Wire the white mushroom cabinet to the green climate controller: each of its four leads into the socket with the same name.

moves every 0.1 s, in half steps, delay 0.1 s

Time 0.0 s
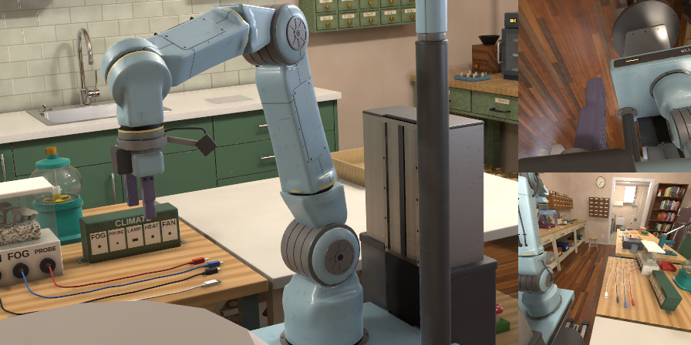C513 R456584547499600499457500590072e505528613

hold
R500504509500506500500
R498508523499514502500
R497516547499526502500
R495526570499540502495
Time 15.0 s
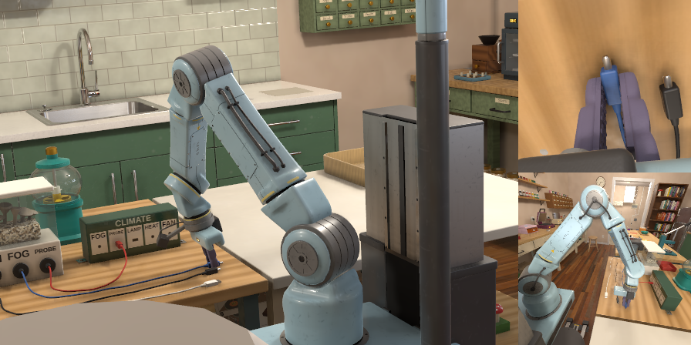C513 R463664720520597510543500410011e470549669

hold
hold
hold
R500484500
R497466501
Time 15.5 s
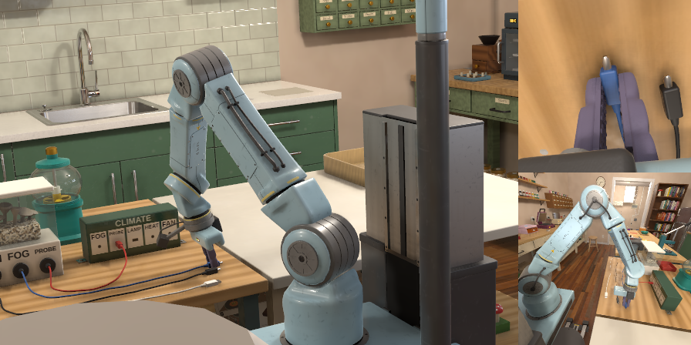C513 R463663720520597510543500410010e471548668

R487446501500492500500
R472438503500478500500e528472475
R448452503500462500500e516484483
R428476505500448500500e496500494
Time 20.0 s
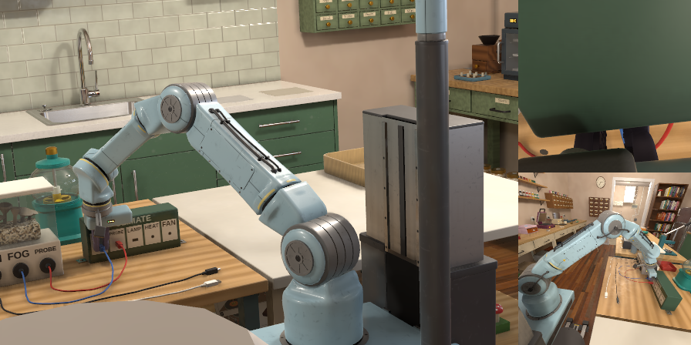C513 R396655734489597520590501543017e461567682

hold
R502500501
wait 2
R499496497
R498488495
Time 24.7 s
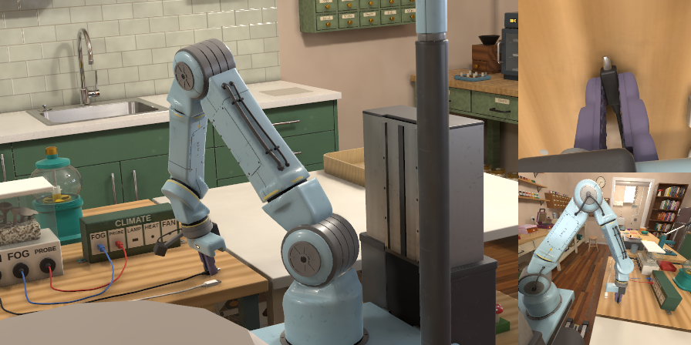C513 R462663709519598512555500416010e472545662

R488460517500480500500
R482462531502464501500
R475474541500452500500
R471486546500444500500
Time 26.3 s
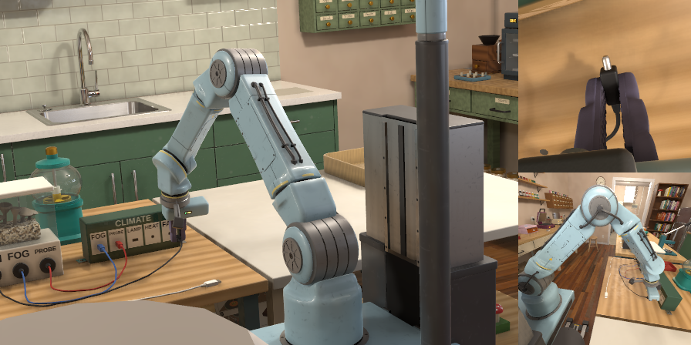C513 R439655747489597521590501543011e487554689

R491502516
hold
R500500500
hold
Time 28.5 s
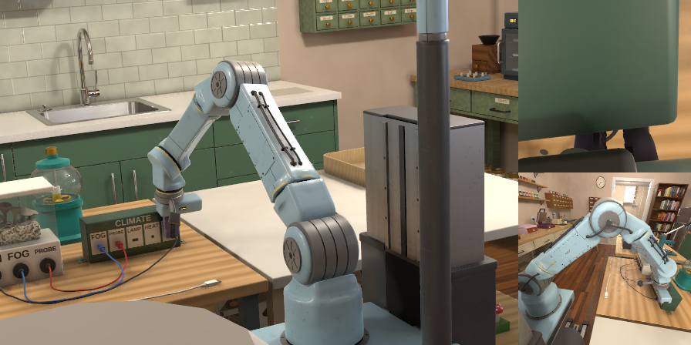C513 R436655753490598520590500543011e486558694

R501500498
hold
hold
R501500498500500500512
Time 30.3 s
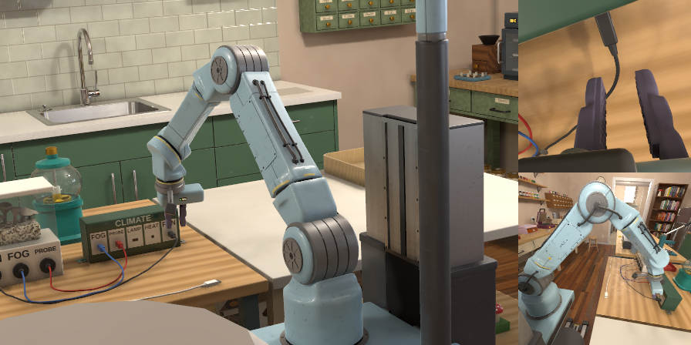C513 R440646739496597523598500517025e485547679

R526506426500560500500
R527508424499560497500e484480447
R527508424499560497500
R529512421498562499500
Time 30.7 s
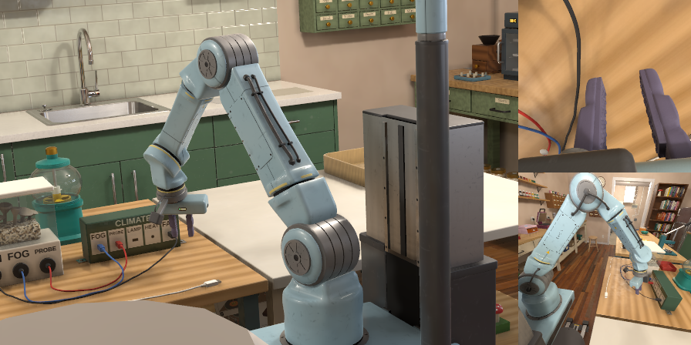C513 R446648722506597522596500472026e482542666

R527514416500562500500
R527518414501560498500
R528520412499560497500
R527520420498556499500
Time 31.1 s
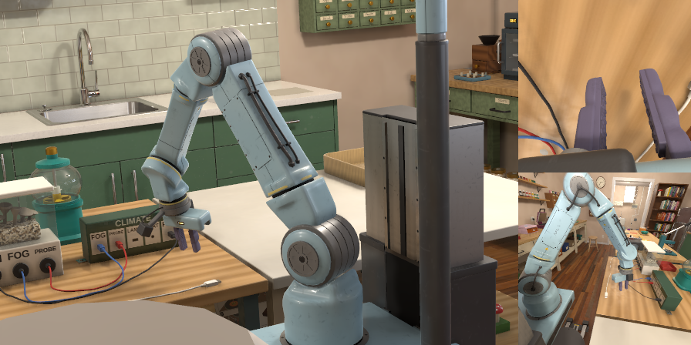C513 R451651706514597518577500436026e478539655

R524518432500546500500
R517512451500534500500
R510508467500522500500
R505504485498510499500
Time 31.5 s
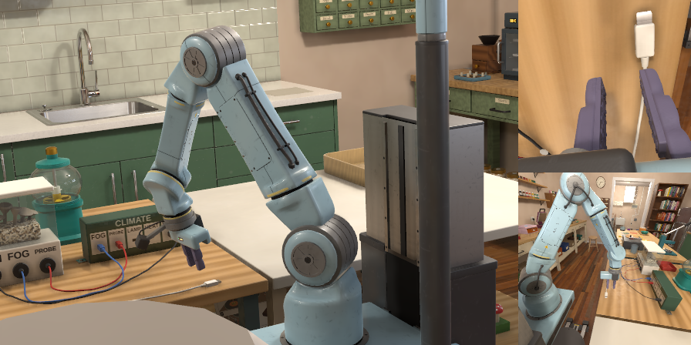C513 R456655692519597512553500415026e477538650

R501502494
R500500500500500500500
hold
R500500500
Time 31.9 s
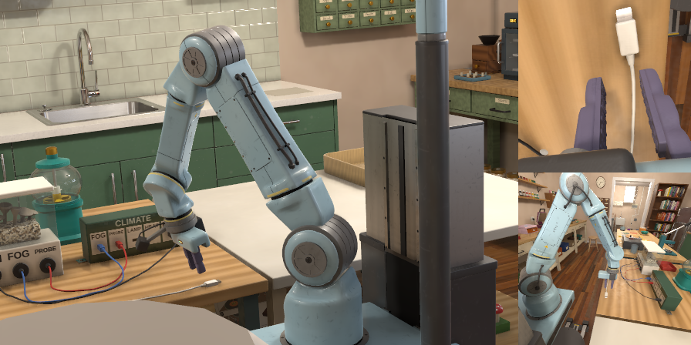C513 R456655691519597512551500414026e477538649

R502502501
R512510499
R523518497
R529526500
R527532499
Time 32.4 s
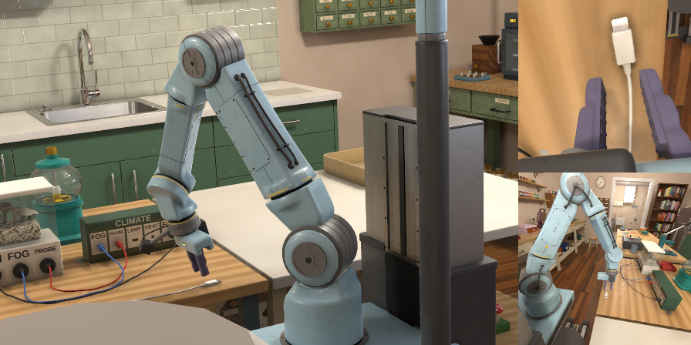C513 R460659691519597512551500414026e476539651

R518530499e488512521
R509522500
R504512502
hold
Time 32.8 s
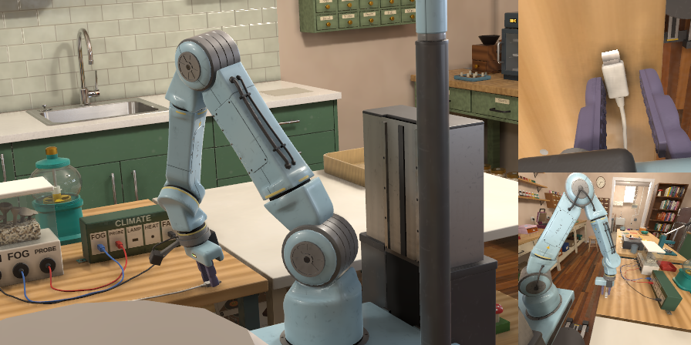C513 R463664691519597512551500414026e473541654

hold
R500500500500500500474
hold
hold
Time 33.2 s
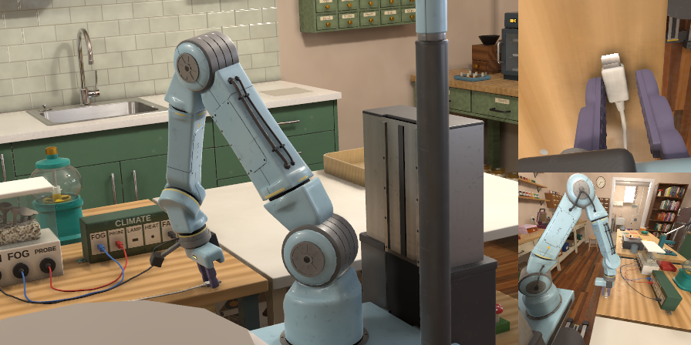C513 R463664691519597512551500414016e473541654

hold
hold
hold
hold
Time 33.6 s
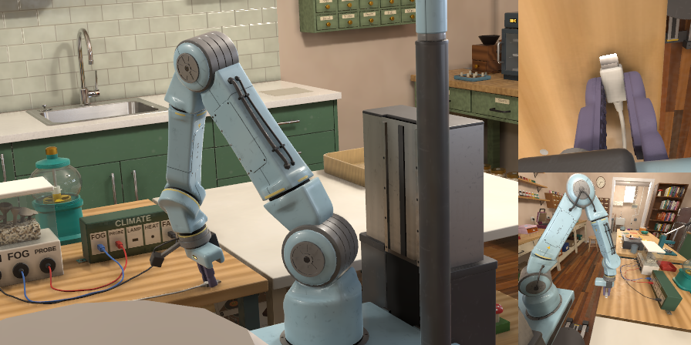C513 R463664691519597512551500414014e473541654

hold
R500482500
R497462503
R488442512500490500500
R475434526500474500500
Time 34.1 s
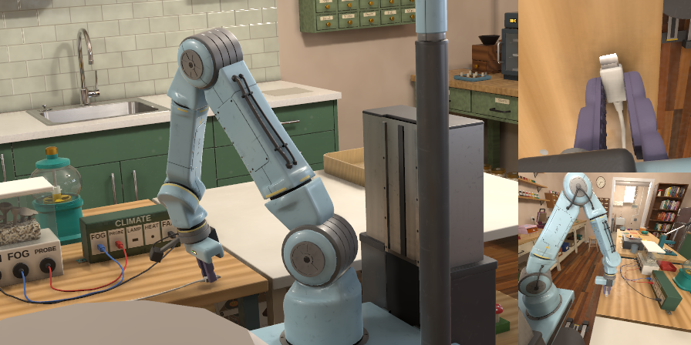C513 R462658691519597512552500415014e479537651

R459452543500456500500
R443478560500442500500
R433496567500436500500
R433500567500434500500
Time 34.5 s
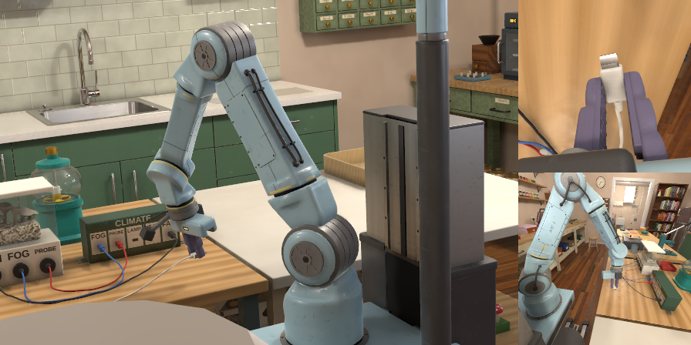C513 R452649702514597518579500439014e480538655

R433500567502434501500
R433500567502434501500
R432500564502432501500e496526557
R432500564500434500500
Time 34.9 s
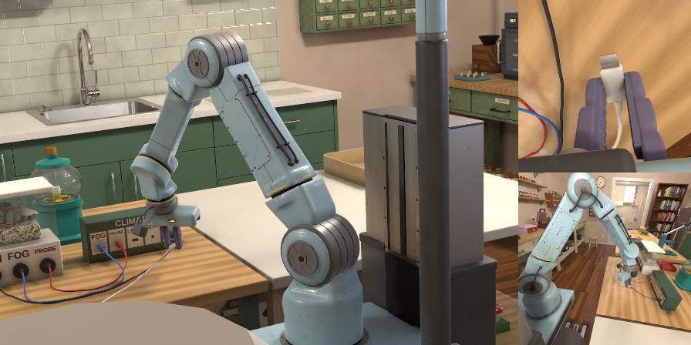C513 R436649718503597524600499491014e478543666

R434500565500436500500
R435502563501436503500
R445512561501450503500
R454522558501466503500
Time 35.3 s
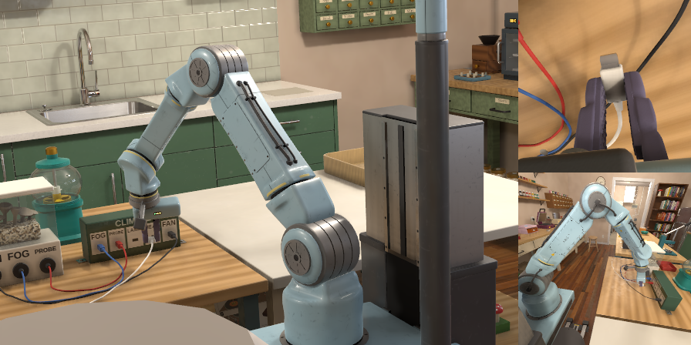C513 R422650732492597523594500535014e477551679

R467528544500482500500
R483524529500494500500
R493514515
hold
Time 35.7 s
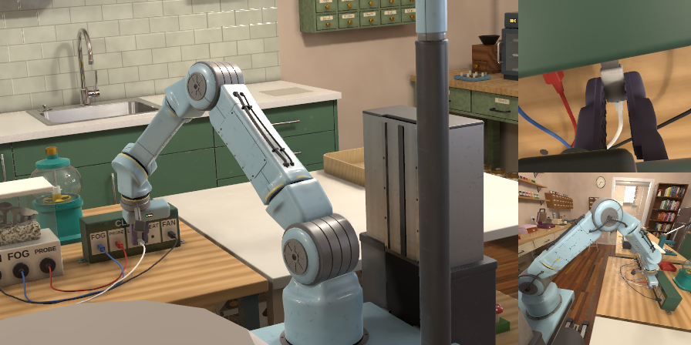C513 R418655739490597522590500543014e474558686

R500500500
hold
hold
R497500503
R495498506500498500500
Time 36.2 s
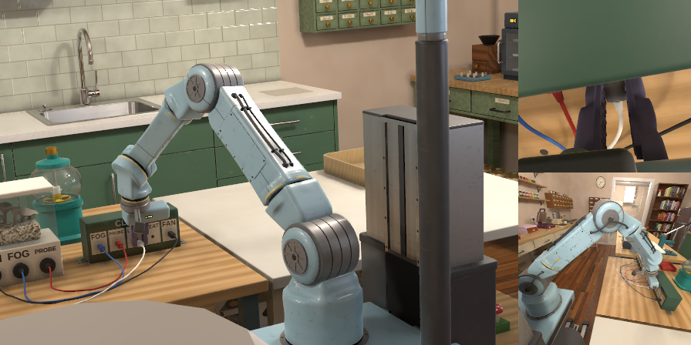C513 R417655740490597522591500542014e474558686

R497500507
R497500507
R497500507
R497500507
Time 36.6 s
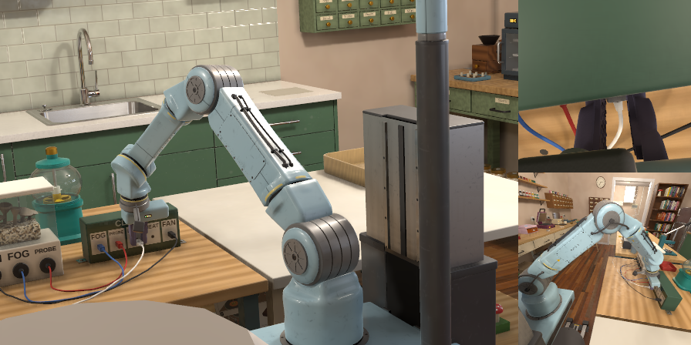C513 R416655741490597522590500543014e474559687

R496500509
R495500511
R494500513
R492500518
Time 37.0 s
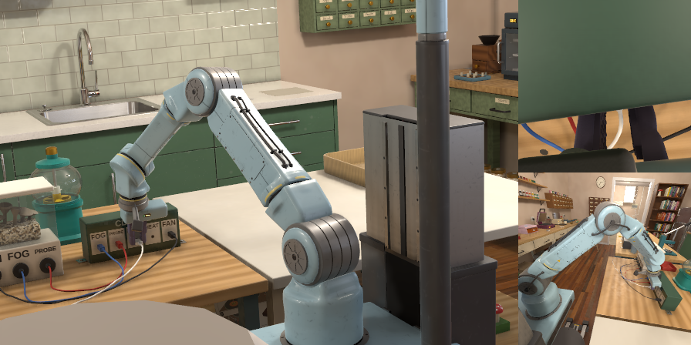C513 R416655742491597521590499543015e473560688

R491500520
R490500522
hold
hold
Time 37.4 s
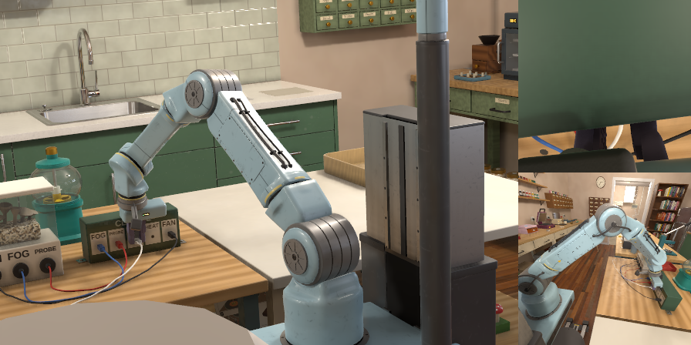C513 R416654743491597520590499543015e473562689

R497500507
R500500500
R501500498
hold
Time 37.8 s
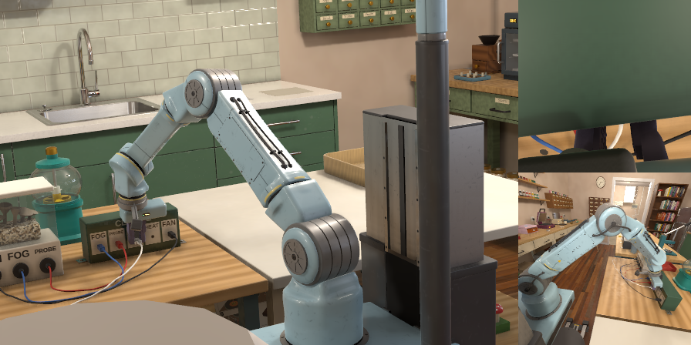C513 R416655743490597522590500543014e473561688

hold
R501500498498500499512
hold
hold
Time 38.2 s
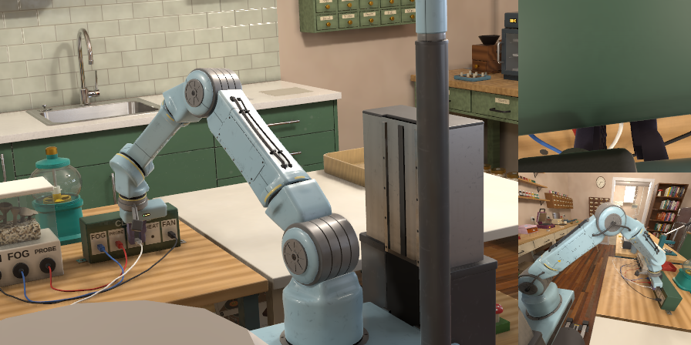C513 R416655743490597521590500543027e473561688

hold
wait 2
R499496497
R498488495
R500476491
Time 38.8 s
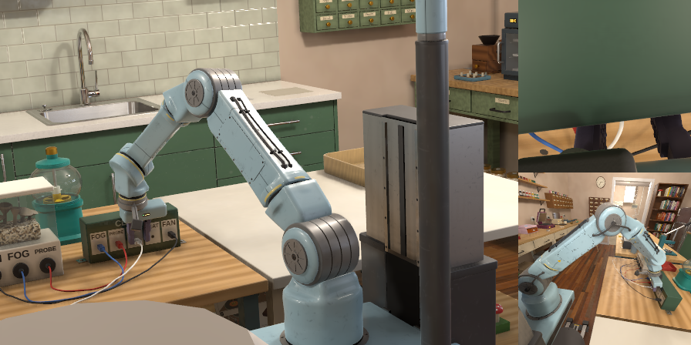C513 R415654743490597521590500543027e473560687

R503468488502500501505
R508458477e522470479
R516452463500500500522e528460471
R526448446
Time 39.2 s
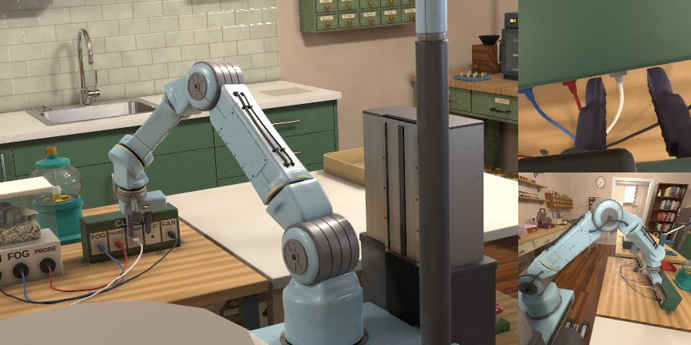C513 R417645737490597522590500543038e477553682

R532448433500500500527
R533450431
R530454437498500499514
R522466451
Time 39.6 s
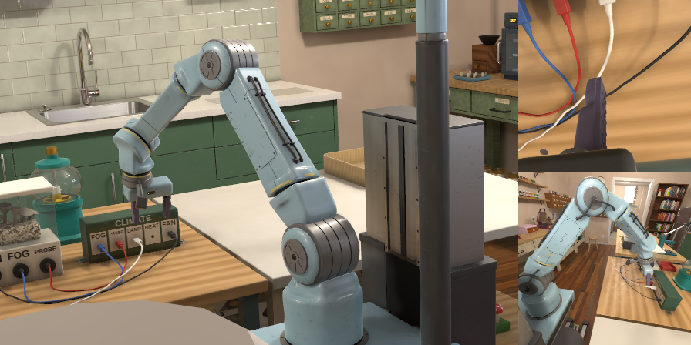C513 R423635725490597522590500543067e485542670

R515478467
R507490485
hold
R500500500
